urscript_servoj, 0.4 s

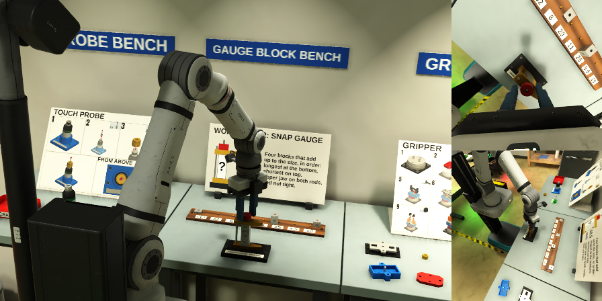R joints 18 23 111 0 46 107, 520 -151 122, 0 0 -100, 82 -58 0, 38. Torso joints 502. Camera -891 -437 847, 91 23 -35, 25 -97 3
servoj([0.3166, 0.4009, 1.9381, -0.0018, 0.8001, 1.8713])
rq_move(168)
set_torso([0.502])

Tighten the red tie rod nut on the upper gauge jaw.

servoj([0.3173, 0.4008, 1.9383, 0.0011, 0.7990, 1.0100])
